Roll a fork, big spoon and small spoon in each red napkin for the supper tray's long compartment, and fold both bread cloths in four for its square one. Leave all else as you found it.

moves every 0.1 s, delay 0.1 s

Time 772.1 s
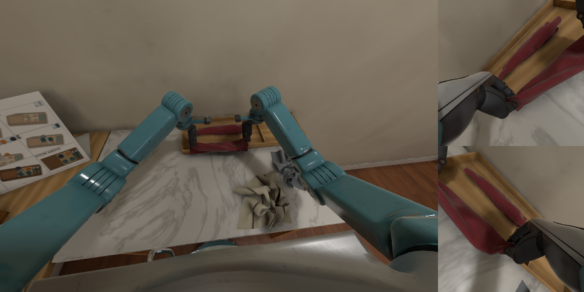C552 R530620353505593464488537592000t518546622i521560626m505549622e571591291 L473620346505593464511464408000t516454621i521440626m504447623e429581283

R499501510498500500500 L499501510498500500500
R499502509498500500500 L499502509498500500500
R498502509 L499502509
R499502508499500500500 L499503508499500499500
R499503508 L499503508499500499500
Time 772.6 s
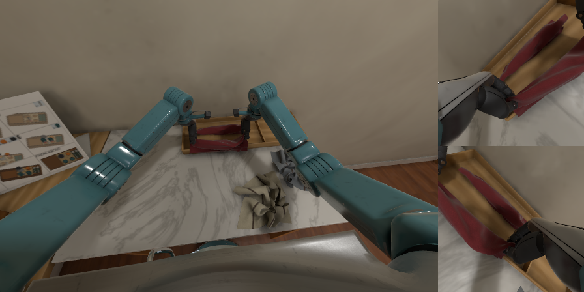C552 R530621358505592460488540591000t518546622i521560626m505549622e567587295 L472621350505592460511460409000t516454621i521440626m504447623e433577286

R499503508 L499503508
R499503508500500500500 L499503508
R499503507499500500500e500493506 L499503507
R499503506e502492507 L499502506499500500500
R500502506e502493506 L500502506
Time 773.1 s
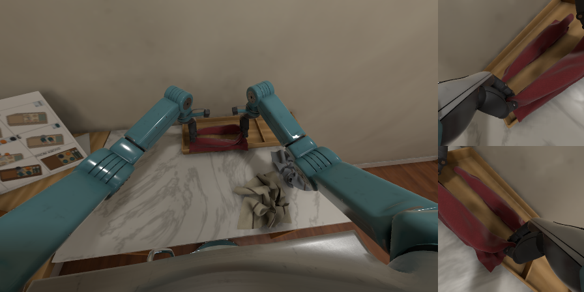C552 R529623361505591459488542590000t518546622i521560626m505549622e566584298 L472623354505591459511459410000t516454621i521440626m504447623e435575288

R500502504 L500502505
R500501503500500500500
hold
hold
hold
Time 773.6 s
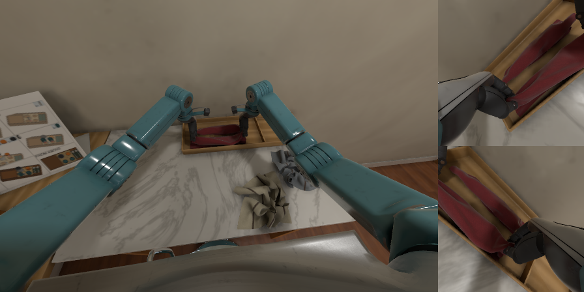C552 R529623363505591458488542590000t518546622i521560626m505549622e566582300 L472623356505591458511458410000t516454621i521440626m504447623e437573289

hold
hold
L500500501
hold
hold
